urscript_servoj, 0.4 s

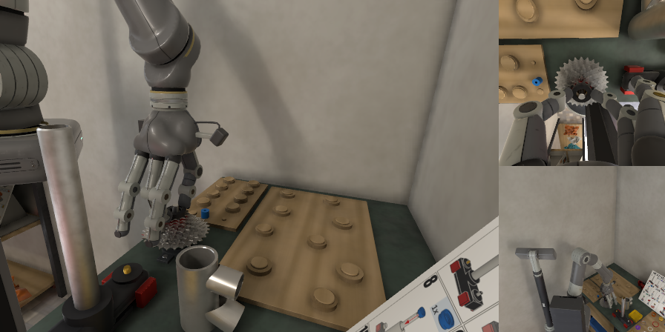R joints 34 10 -5 138 -8 37 88, 338 -220 93, 0 0 -100, -75 -67 0, 32, tips 0 -29 175, 30 95 176, 0 26 178, -30 95 176. Torso joints 722. Camera 257 -679 320, 43 85 -31, 90 -44 4
servoj([0.5913, 0.1724, -0.0945, 2.4075, -0.1314, 0.6464, 1.5331])
rq_move(202)
set_thumb([0.000, -0.029, 0.175])
set_index([0.030, 0.095, 0.176])
set_middle([0.000, 0.026, 0.178])
set_ring([-0.030, 0.095, 0.176])
set_torso([0.722])

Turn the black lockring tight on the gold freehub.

servoj([0.5289, 0.1787, -0.1571, 2.4063, -0.1152, 0.6459, 1.8529])
rq_move(226)
set_thumb([0.000, -0.011, 0.169])
set_middle([0.000, -0.002, 0.167])
